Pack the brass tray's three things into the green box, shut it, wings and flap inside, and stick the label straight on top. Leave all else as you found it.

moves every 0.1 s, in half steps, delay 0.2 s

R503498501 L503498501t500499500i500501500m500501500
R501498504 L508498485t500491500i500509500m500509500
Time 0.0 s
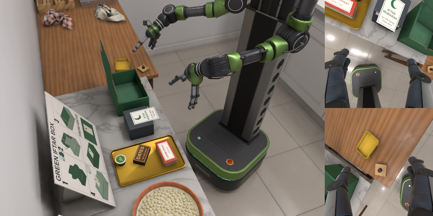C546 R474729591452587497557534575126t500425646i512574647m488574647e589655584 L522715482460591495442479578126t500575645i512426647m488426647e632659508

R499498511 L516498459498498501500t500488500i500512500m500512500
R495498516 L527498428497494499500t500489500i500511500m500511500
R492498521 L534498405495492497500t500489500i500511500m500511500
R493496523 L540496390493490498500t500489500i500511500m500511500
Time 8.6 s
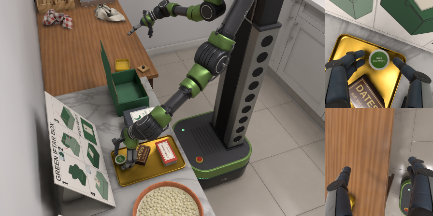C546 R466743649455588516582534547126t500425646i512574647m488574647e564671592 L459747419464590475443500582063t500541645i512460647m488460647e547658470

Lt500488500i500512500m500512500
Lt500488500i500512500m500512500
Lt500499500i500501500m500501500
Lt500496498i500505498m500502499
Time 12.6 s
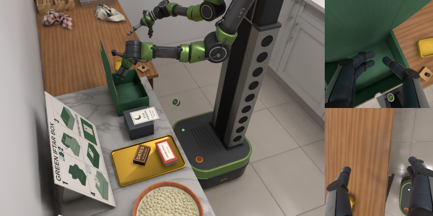C546 R466743650455588516582534546126t500425646i512574647m488574647e564671592 L450724526457590507517500598017t500517645i512483646m488483647e557669504

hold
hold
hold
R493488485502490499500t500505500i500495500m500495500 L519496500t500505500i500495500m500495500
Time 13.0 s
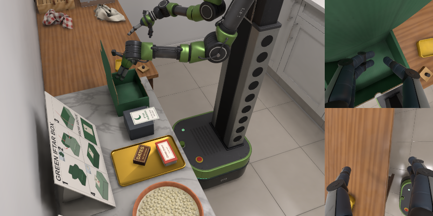C546 R466743650455588516582534546126t500425646i512574647m488574647e564671592 L450724526457590507517500599019t500519645i512482647m488482647e557669504

R483476468504480499500t500512500i500488500m500488500 L535492499500502500500t500514500i500486500m500487500
R474466452506468500500t500511500i500489500m500489500 L556488499t500521500i500479500m500480500
R470462440506462500500t500511499i500490499m500490499 L570486496500504500500t500516500
R471462436508458499500t500511499i500490499m500490499 L580484495501504502500
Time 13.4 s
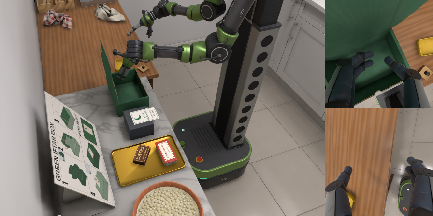C546 R464741647454588515579533551120t500431646i512568647m488568647e564671592 L452724526457590508518500598029t500524645i512478647m488478647e559670504

R472464433508456498500t500511500i500489500m500489500 L582484494503506501500i500496500
R476468432508456498500t500512500i500488500m500488500 L583484496
R477472430508456499500t500513500i500487500m500487500 L583482496502506499500
R482476424508456499500t500504500i500497500m500497500 L583482496500506500500
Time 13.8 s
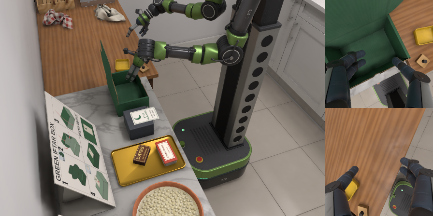C546 R459735636452587508565529571092t500445645i512554646m488554646e565671595 L465721525457590509520500598060t500539645i512461647m488462647e572673504

R484480419506456500500t500514499i500489500m500489500 L585482496501508502500
R491484413506456498500t500502500i500498500m500498500 L585484496
R495486405506456498500t500514498i500489499m500489499 L585484496502506499500
R501488399508456498500t500497500i500501500m500501500 L583484496502506499500
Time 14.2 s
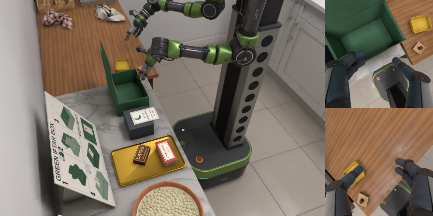C546 R455730622452588500543524587070t500457645i512544647m488544647e565672599 L480718525457589511524499597061t500540645i512461647m488462647e586674504

R505490393508456499500 L583484496503508501500
R514492388508456499500 L583484496
R524494387506456498500 L583482496500506500500
R535496388506456498500 L583482496500506500500
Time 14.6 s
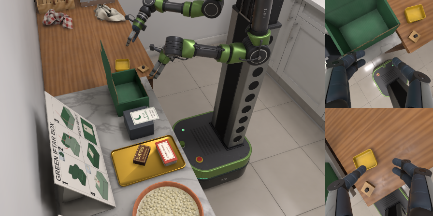C546 R454728604454589491519519596062t500461645i512539647m488539647e565672603 L495715524457589514527498596061t500540645i512461647m488462647e600673505

R545498391506456498500 L583484496500506500500
R557500396506458498500 L581484497502506499500
R565504403506458498500 L575486499
R577510412506460498500 L563488499
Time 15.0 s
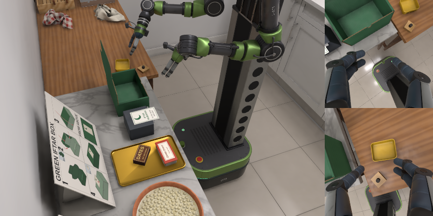C546 R460728584458590484492514599066t500458645i512541647m488541647e567672607 L509712524457589516531498595061t500540645i512461647m488462647e613670507

R582512421506460498500 L546490500500502500500
R589518429506460498500 L527494500
R594524438508460498500
R601532448508460498500
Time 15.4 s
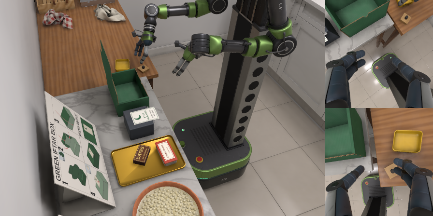C546 R472729567464591479468509594066t500458645i512541647m488541647e571671613 L521710523457589517533497594061t500540645i512461647m488462647e624665510

R605538455508458498500
R606546464506458498500
R608552469505458496500
R608558478507458496500
